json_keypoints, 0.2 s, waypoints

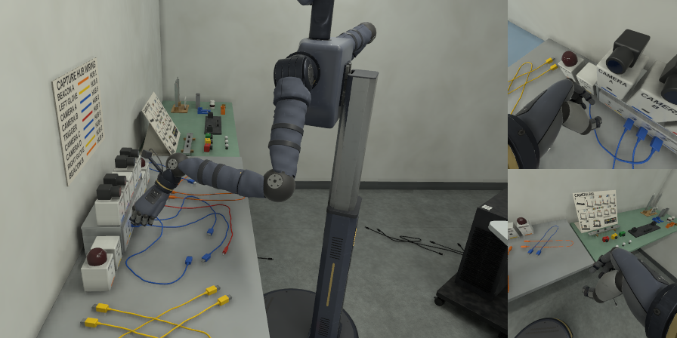R 265 -371 240, 19 49 -85, 93 -36 0, 17, tips 15 24 125, 15 70 125, 6 44 74, -10 40 66, -21 39 59. L 460 474 113, 42 -26 -87, -16 -96 21, 16, tips 14 -25 124, 15 -68 125, 7 -44 74, -10 -40 66, -22 -39 60. Base. Camera -221 1397 776, 30 -87 -40, -94 -34 5
{"right": {"points": [242.8, -429.8, 342.2, 247.7, -364.5, 240.0, 282.6, -377.9, 239.9], "thumb": [15.2, 24.2, 124.7], "index": [15.5, 69.7, 125.5], "middle": [6.5, 43.6, 74.0], "ring": [-10.0, 40.2, 65.7], "little": [-21.3, 39.1, 59.3]}, "left": {"points": [410.1, 505.6, 217.1, 457.6, 456.8, 116.6, 463.3, 491.9, 108.9], "thumb": [14.4, -24.6, 124.0], "index": [15.0, -68.2, 124.9], "middle": [6.6, -43.8, 74.4], "ring": [-10.0, -40.2, 66.2], "little": [-21.5, -38.6, 59.5]}, "base": [0.0, 0.0, 0.000]}

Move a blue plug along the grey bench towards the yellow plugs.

{"right": {"points": [242.6, -429.8, 342.3, 247.6, -364.5, 240.0, 282.4, -377.9, 239.9], "thumb": [15.3, 24.2, 124.7], "index": [15.4, 69.8, 125.4], "middle": [6.4, 43.0, 73.3], "ring": [-10.0, 40.2, 65.8], "little": [-20.5, 38.3, 58.5]}, "left": {"points": [393.5, 546.8, 214.1, 428.9, 488.4, 113.7, 441.7, 521.4, 105.6], "thumb": [14.5, -24.6, 124.0], "index": [14.8, -68.3, 124.8], "middle": [6.4, -43.2, 74.4], "ring": [-9.5, -40.6, 66.5], "little": [-21.3, -38.6, 59.5]}}
